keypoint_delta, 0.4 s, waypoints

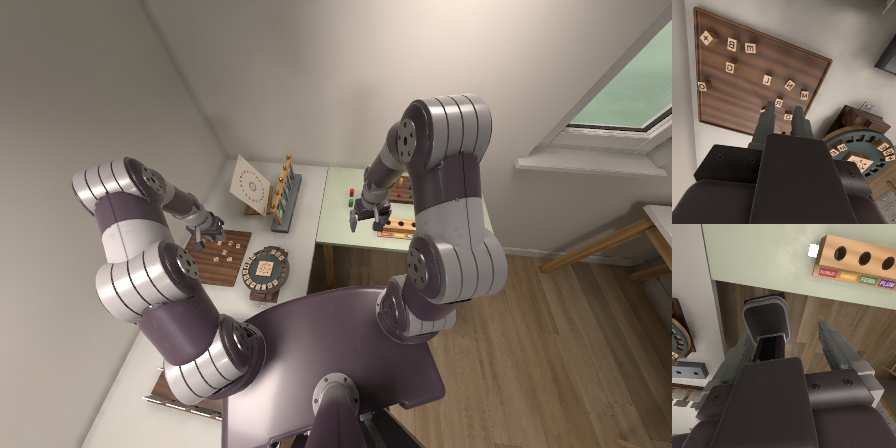R 107 640 384, 0 100 0, 97 0 23, 94. L -434 735 384, -4 100 8, 100 4 2, 26. Base. Camera 1649, 0 86 51, 100 0 0

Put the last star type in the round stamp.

R500500500 L408529538474496534488497486 B500500500
